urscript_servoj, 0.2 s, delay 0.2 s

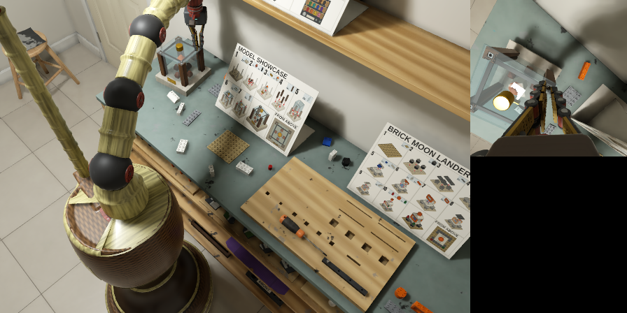R joints -37 49 11 46 0 74 -13, 670 479 188, 0 0 -100, 76 -65 0, 8. Torso joints 212. Base. Camera -65 -753 1298, 35 47 -81, 79 -61 -1
servoj([-0.6408, 0.8606, 0.1860, 0.8051, 0.0024, 1.2846, -0.2204])
rq_move(240)
set_torso([0.212])
set_base([0.000, 0.000, 0.0000])

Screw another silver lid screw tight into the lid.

servoj([-0.6485, 0.8625, 0.1867, 0.8049, 0.0002, 1.2778, 0.7901])
rq_move(255)
set_base([0.000, 0.000, -0.0001])
